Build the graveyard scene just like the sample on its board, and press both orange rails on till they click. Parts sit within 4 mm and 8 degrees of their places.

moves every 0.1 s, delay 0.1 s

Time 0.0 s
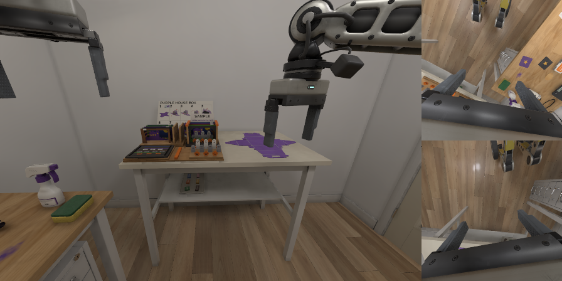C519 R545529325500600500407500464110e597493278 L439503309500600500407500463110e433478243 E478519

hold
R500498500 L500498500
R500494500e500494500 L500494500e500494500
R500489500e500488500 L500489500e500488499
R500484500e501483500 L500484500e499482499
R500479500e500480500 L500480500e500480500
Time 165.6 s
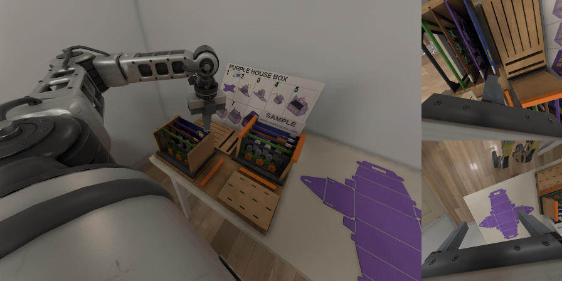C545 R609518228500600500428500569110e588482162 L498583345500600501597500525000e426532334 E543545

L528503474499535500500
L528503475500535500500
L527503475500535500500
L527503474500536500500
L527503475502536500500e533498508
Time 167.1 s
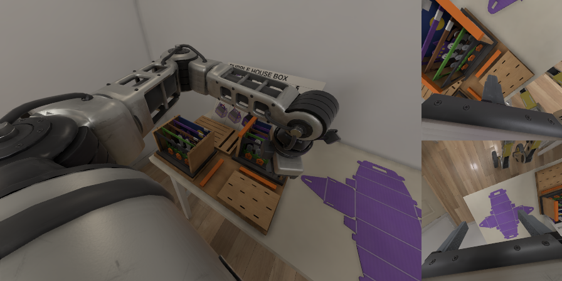C545 R609517228500600500428500569110e588481162 L544587304509597522480523405000e482531340 E543545

L527516483506530501500
L523524490505523501500
L516531498502513500500
L511534505501505500500
L507535508
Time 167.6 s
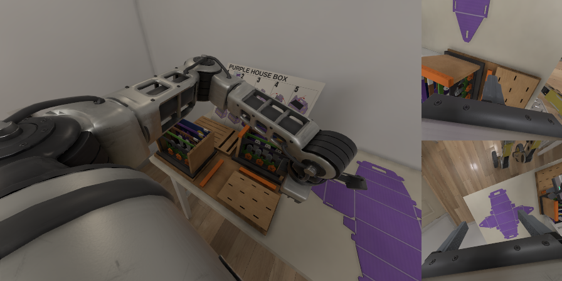C545 R609518228500600500428500569110e588482162 L556599298518595525443530423000e495535334 E543545

L506530508
L504522506
L502513503
hold
hold
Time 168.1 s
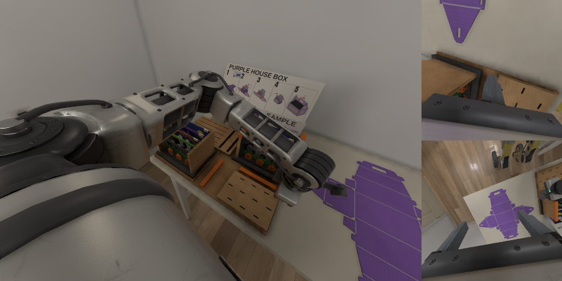C545 R609518228500600500428500569110e588482162 L558612301518595525443531424000e495542333 E543545

hold
hold
L500500501
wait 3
L501505501
L502511503
L502514505
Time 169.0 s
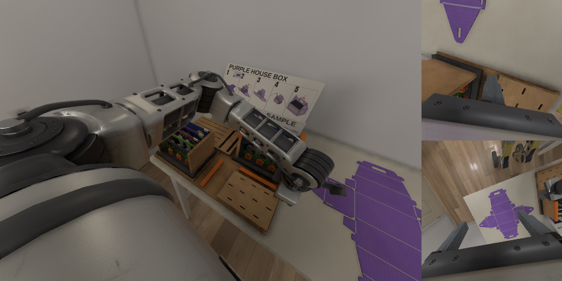C545 R609518228500600500428500569110e588482162 L559612302518595525443531424000e495543333 E543545

L500513507
L494508509500500499500
L488503510
L485500510
L486500510
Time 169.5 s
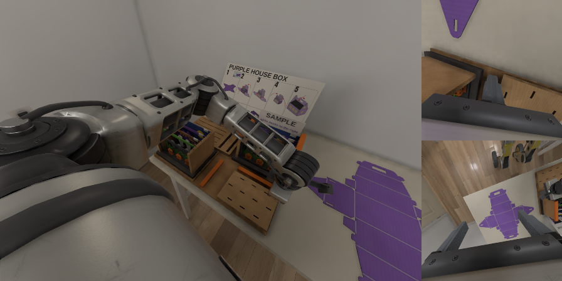C545 R609518228500600500428500569110e588482162 L556618306519595525443531424000e492545335 E543545

L488500509
L490500508
L494500505
hold
hold
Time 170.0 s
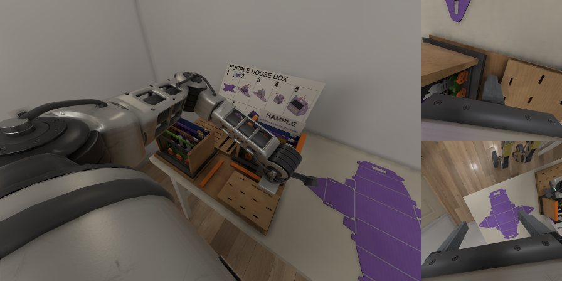C545 R609518228500600500428500569110e588482162 L551617310519595525443531424000e485544338 E543545

L501497498
L501492496
L499481493
L495473493e500483502
L487476500
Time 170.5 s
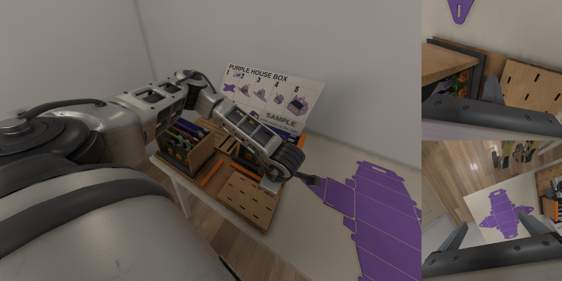C545 R609518228500600500428500569110e588482162 L551613308519595525443531424000e485542338 E543545

L479484508
L470493519
L463498527500500500522
L458500531
L459501530
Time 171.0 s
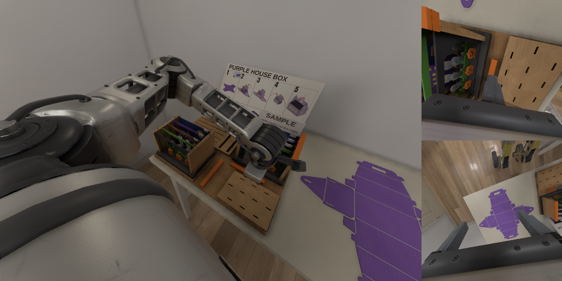C545 R609518228500600500428500569110e588482162 L537606315519595525443531424009e470536342 E543545

L468506526500500501500
L479512521
L490514513
L498514507
L501509503500500500500
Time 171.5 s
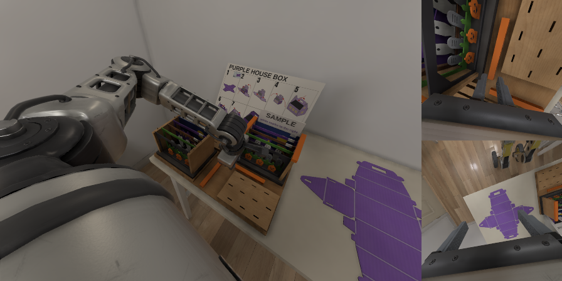C545 R609518228500600500428500569110e588482162 L523610328519595525443531424022e449537342 E543545

hold
hold
hold
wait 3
L501505501
L502511502e505500501
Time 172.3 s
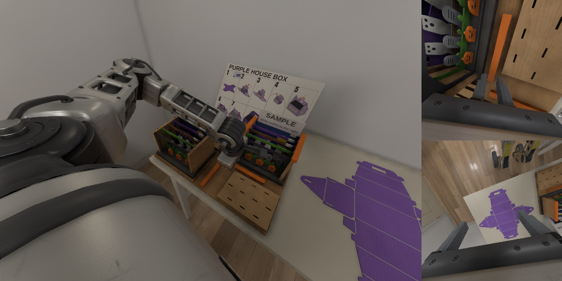C545 R609518228500600500428500569110e588482162 L523612329519595525443531424022e449538342 E543545

L501513503e505503500
L502511503e504504500
L501507502
L500503500500500500478
hold
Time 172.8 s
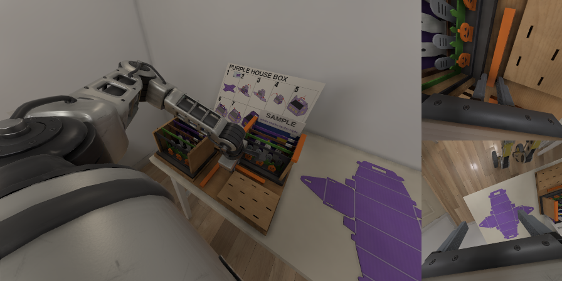C545 R609518228500600500428500569110e588482162 L524618330519595525443531424022e451539342 E543545

L500500500
hold
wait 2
L500500500
L499495499
L498489497
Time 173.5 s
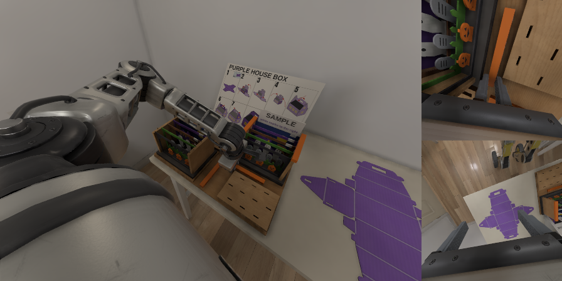C545 R609518228500600500428500569110e588482162 L524617330518595525443531424016e451539342 E543545

L496480495
L495473493
L493464491
L491456489
L489452488
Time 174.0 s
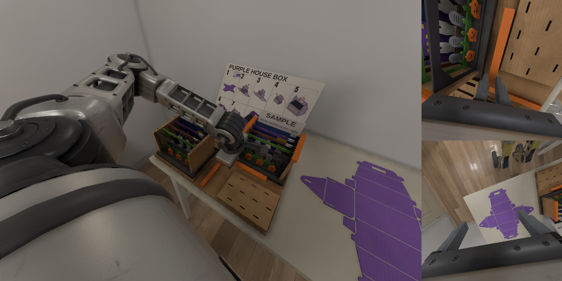C545 R609518228500600500428500569110e588482162 L521605327519595525443531424015e447534341 E543545

L486453490500497500500
L477461497498489500500
L466472505497481500500e468490488
L457485514496474500500e456497483
L452495519495470500500
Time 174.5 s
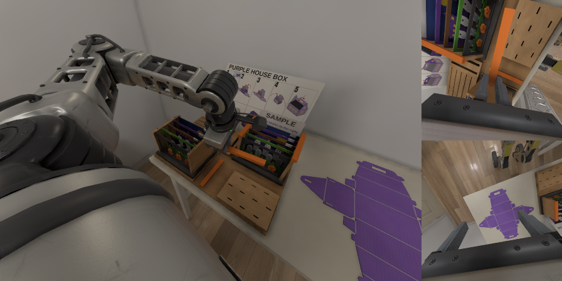C545 R609518228500600500428500569110e588482162 L510582324515596525456530415015e435526338 E543545

L451499521494468500500
L450500522495467500500
L450499521495467500500
L450499520495467499500
L451499521495467499500
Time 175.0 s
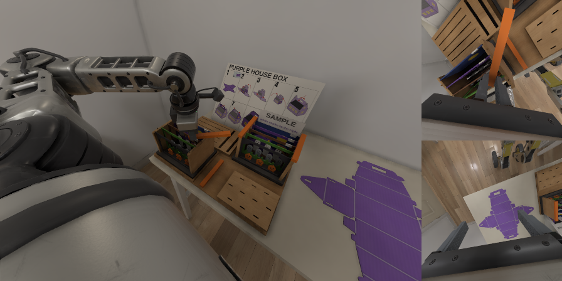C545 R609518228500600500428500569110e588482162 L483581335502598520513520403015e410531323 E543545

L451499521495468500500
L453498520495469500500e482511474
L455499518496470500500
L463501515497475500500
L471502512497481501500
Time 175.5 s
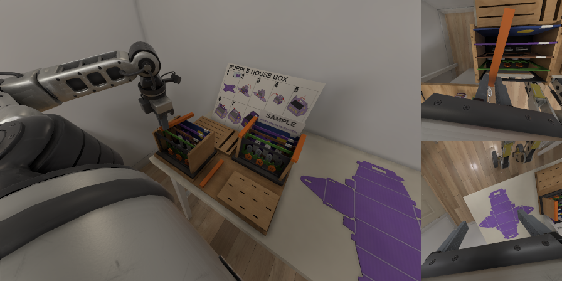C545 R609518228500600500428500569110e588482162 L457580346495599509567511427015e397536307 E543545

L484506507498489501500
L493510503500496500500
L498507501
L500502500500500500500
hold
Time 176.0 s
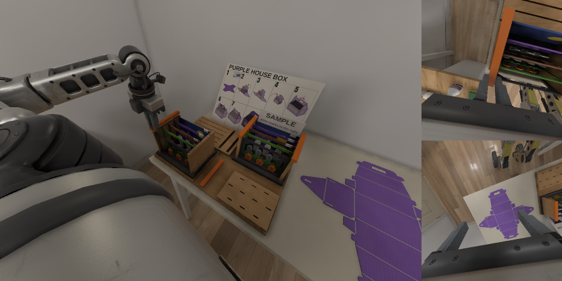C545 R609518228500600500428500569110e588482162 L448583350493600505580509441015e395537303 E543545

hold
hold
L500500500
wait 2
L500501500504500505500
L501502500508500509500
L501503500
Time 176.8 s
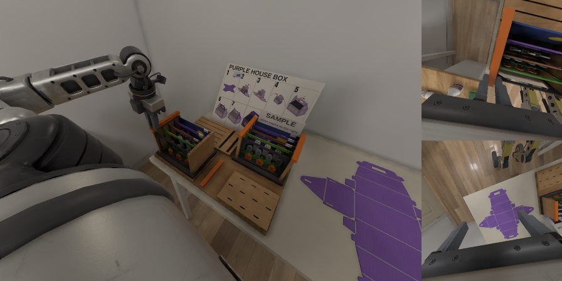C545 R609518228500600500428500569110e588482162 L448584350490599508580513441015e395536304 E543545

L500503500501500502500
L499504500
L500504500
hold
hold
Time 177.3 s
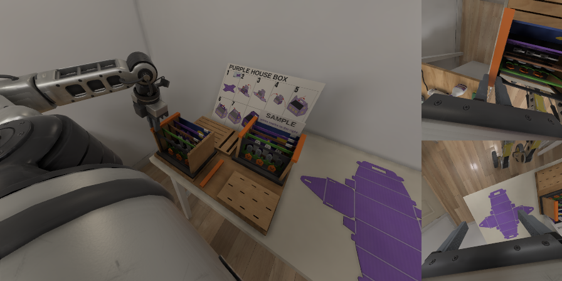C545 R609518228500600500428500569110e588482162 L448585350484598512579520441015e396535305 E543545

L500500500500500500510
L500500500500500500509
hold
hold
L500499500
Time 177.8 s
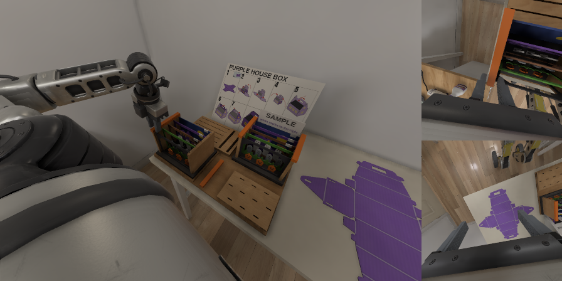C545 R609518228500600500428500569110e588482162 L448585350484598512579520441024e396536305 E543545

L500494500
L501489501
L504490506499500498500
L509494511496500495500
L514498518494499492500
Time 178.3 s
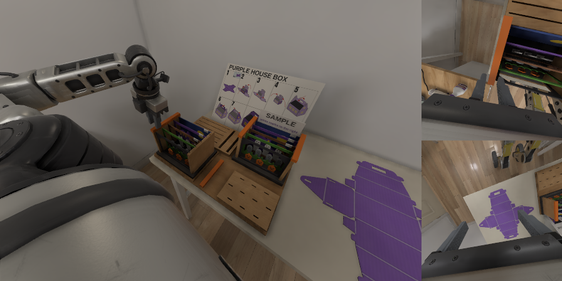C545 R609518228500600500428500569110e588482162 L449582351486599511579517441024e396535306 E543545

L517501522493499490500
L514502519494500492500
L509501513496500495500
L504500506499500497500
L501500502500500499500
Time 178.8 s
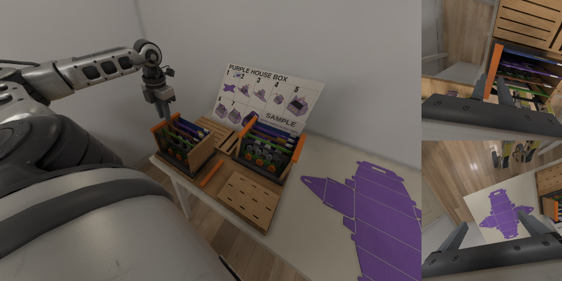C545 R609518228500600500428500569110e588482162 L456582360500600500581500441024e402533314 E543545

L500500500
hold
L500500500500500500476
hold
hold
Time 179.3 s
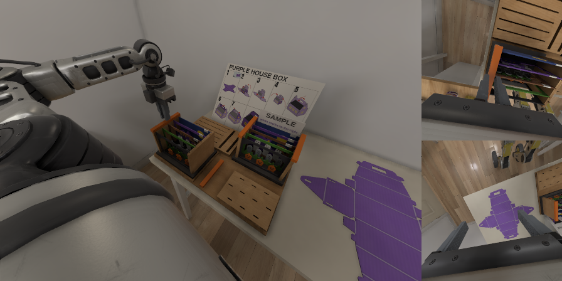C545 R609518228500600500428500569110e588482162 L457582361500600500581500441000e402533314 E543545

hold
L500501500
L500504499
L500508499
L499509500
L499508500
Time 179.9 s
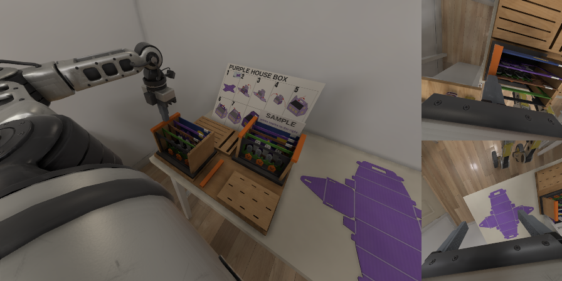C545 R609518228500600500428500569110e588482162 L457584360500600500581500441000e402533314 E543545

L500507500
L500510500e500503499
L500512501e500504500
L499513501
L499514501
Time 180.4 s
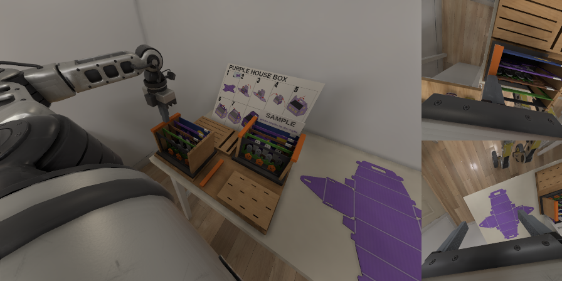C545 R609518228500600501428500569110e588482163 L457585361500600501581500441000e401534314 E543545

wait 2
L499508501
L499501501
L500490501
L502480499
L509483493501500500500
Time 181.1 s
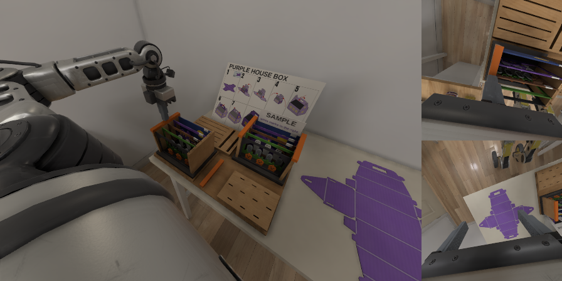C545 R609517228500600500428500569110e588482162 L457581360500600500581500441000e402534314 E543545

L517493486501500501500
L527500479501500502500
L534504472501500502526
L537506469501500502500
L538506469501500502500
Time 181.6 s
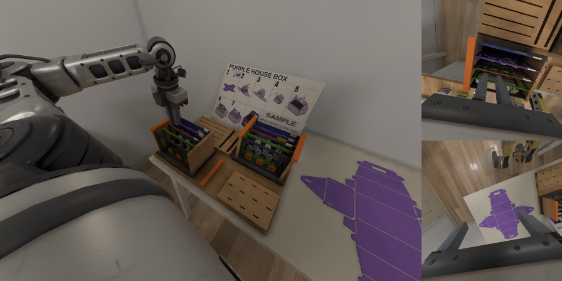C545 R609518228500600500428500569110e588482162 L469580349497600502581504441026e405532318 E543545

L539506469501500502500
L539506468502500502500e530492524
L539506468e536489525
L538507469501500502500
L536510470501500502500
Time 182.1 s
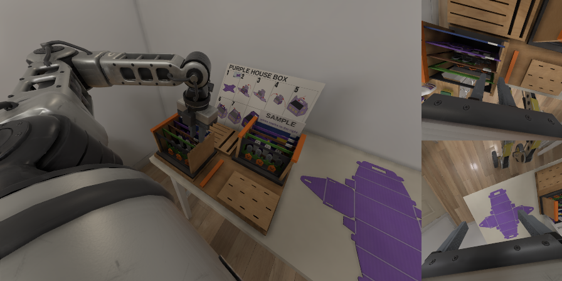C545 R609518228500600500428500569110e588482162 L491583332493600505580509441026e420528331 E543545

L533514472501500502500
L524522479
L514529489
L505534497500500500500
L499535501e504511502
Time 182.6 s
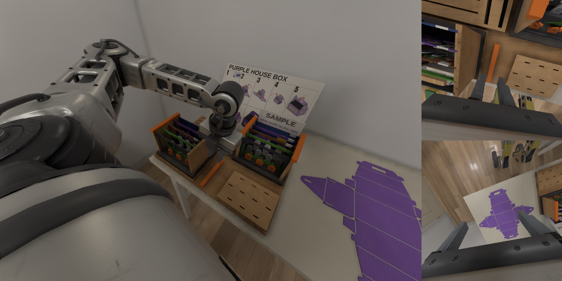C545 R609518228500600500428500569110e588482162 L504595321490599507580512441026e441528340 E543545

L497535502e501511500
L497533502e501512500
L497526502e501508500
L498516502
L499507500
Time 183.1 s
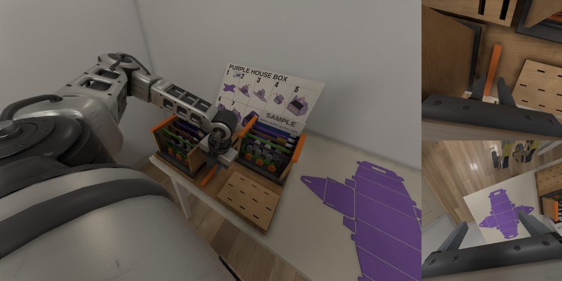C545 R609518228500600500428500569110e588482162 L502612322490599507580512441026e443534340 E543545

L500502500
hold
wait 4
L499506501
L499511501
L499513501
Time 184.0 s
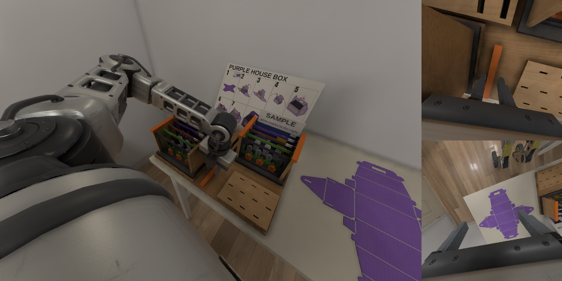C545 R609518228500600500428500569110e588482162 L502614322490599507580512441026e443535341 E543545

L499512501
L499508501
hold
L500500500
hold
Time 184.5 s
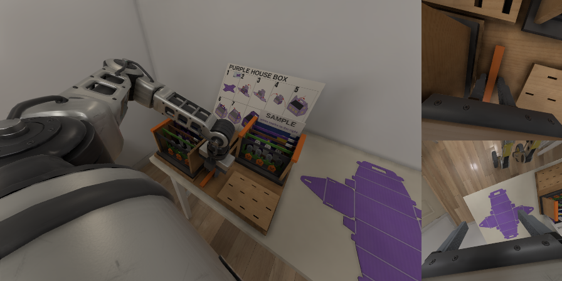C545 R609518228500600500428500569110e588482162 L502619322490599507580512441026e444537341 E543545

L500500500501500500474
hold
L500500500500500500500
hold
L500496500
L501490499
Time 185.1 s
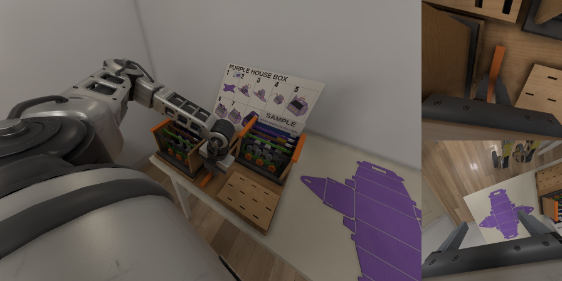C545 R609518228500600500428500569110e588482162 L502619322490599508580512441015e444537340 E543545

L502482499
L503475498
L503465497
L504455496
L504450498e498480499
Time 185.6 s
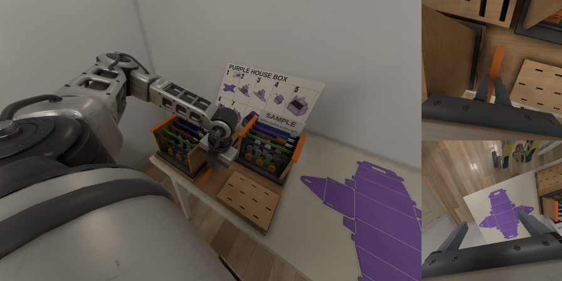C545 R609518228500600500428500569110e588482162 L503607321490599508580512441015e442533340 E543545

L502449500499500500500e496478498
L495456507498500499500
L484470518497500497500
L477484525497500496500
L475495526497500496500
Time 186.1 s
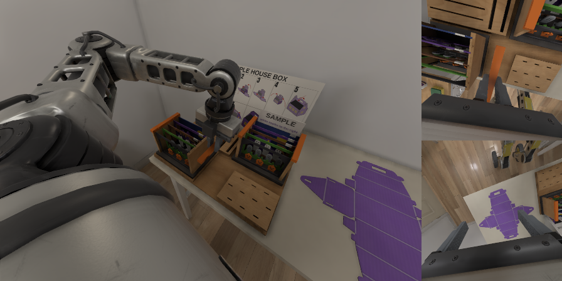C545 R609518228500600500428500569110e588482162 L501583325493600505580509441015e434525338 E543545

L481503521498500497500
L490509511
L497510504
hold
hold
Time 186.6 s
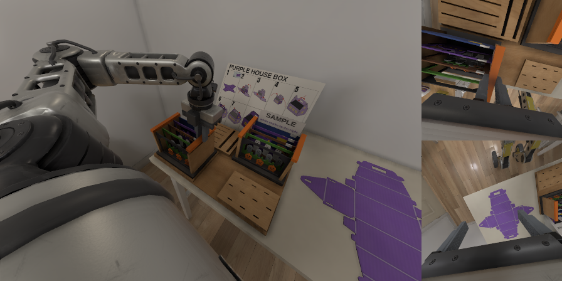C545 R609518228500600500428500569110e588482162 L493584333497600502580503440015e422528332 E543545

hold
hold
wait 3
L500502501498500496500
L501503501496500493500
L500504500
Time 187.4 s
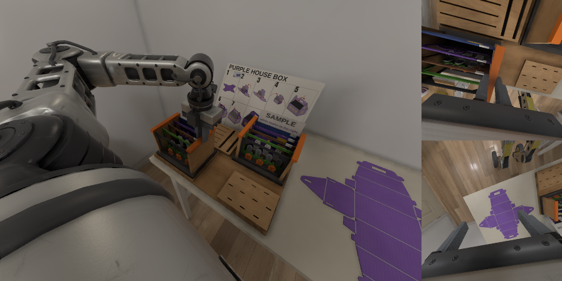C545 R609518228500600500428500569110e588482162 L493584334500600501580501440015e421529331 E543545

L500504500499500499500
L500504500499500500500
L500503500
L500502500
hold
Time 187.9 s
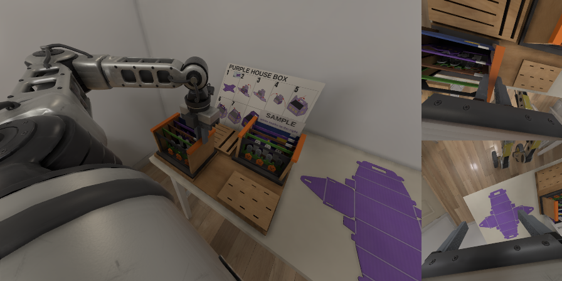C545 R609518228500600500428500569110e588482162 L493586334504600498580496441015e419530330 E543545

hold
L500500500500500500510
L500500500500500500509
hold
hold
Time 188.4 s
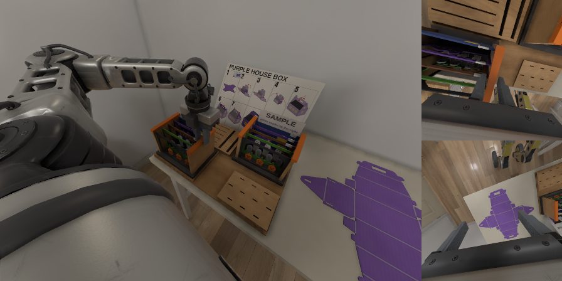C545 R609518228500600500428500569110e588482162 L493587334504600498580496441024e419530330 E543545

L500499500
L500494500
L500489500
L499489500501500502500
L499491500503500503500
L500494500502500502500
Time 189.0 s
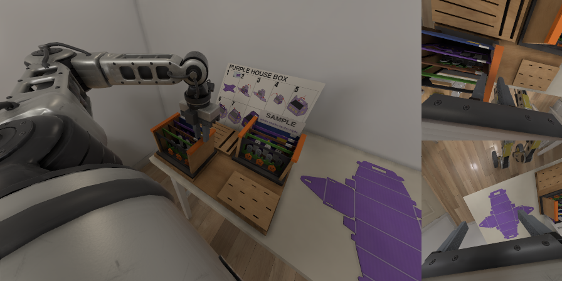C545 R609518228500600500428500569110e588482162 L493583334502600498580497441024e419529330 E543545

hold
hold
L500501500500500500476
hold
hold
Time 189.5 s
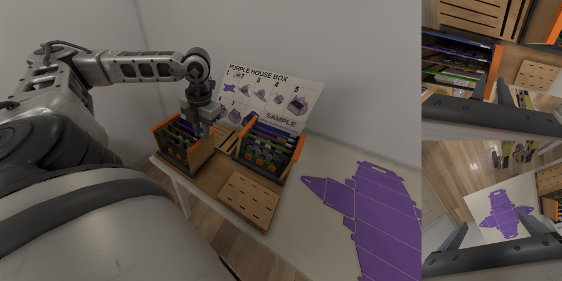C545 R609518228500600500428500569110e588482162 L493582334501600500580500441016e420529331 E543545

hold
hold
L500504500
L500508500
L500508500
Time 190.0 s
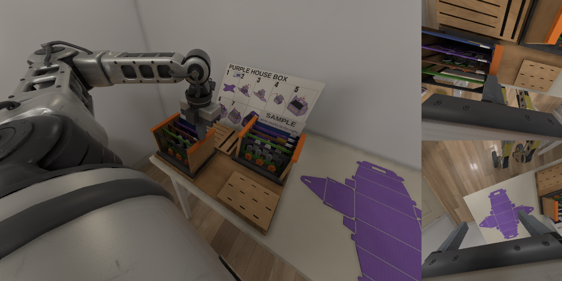C545 R609518228500600500428500569110e588482162 L493583334501600500580500441000e420529331 E543545

L500507500
L500507500
L499509500
L499512501
L499513501
